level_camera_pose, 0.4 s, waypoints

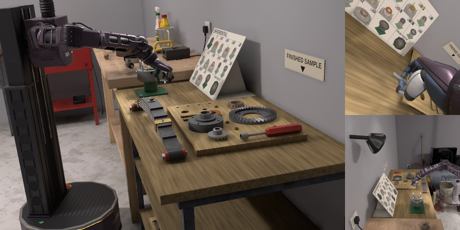R -60 416 1719, 0 100 0, 100 0 10, 0, tips 15 30 90, 15 47 91, 6 38 53, -8 34 48, -18 34 44. Base. Camera 514, -2 31 95, 100 7 0
R485604680500600500600500510000t500500500i500500500m500500500r500500500l500500500 B500500500

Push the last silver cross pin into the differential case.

R476598703500600501598500519000t501506497i501495497r499501499l500501499
